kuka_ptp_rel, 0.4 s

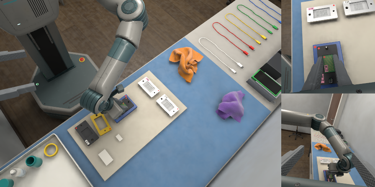R joints 49 30 1 126 -79 84 -12, 508 -126 379, 21 96 -21, 97 -19 12, 128. L joints 96 9 -109 77 -90 99 160, 658 106 49, -3 45 -89, 100 6 0, 27. Torso joints 621. Camera 937 -75 894, -30 31 -90, 61 79 7

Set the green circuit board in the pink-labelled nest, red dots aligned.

L: PTP_REL {A1 0.00, A2 -0.13, A3 -0.02, A4 -0.21, A5 0.04, A6 0.10, A7 -0.10}
L: GRIP(42.1)
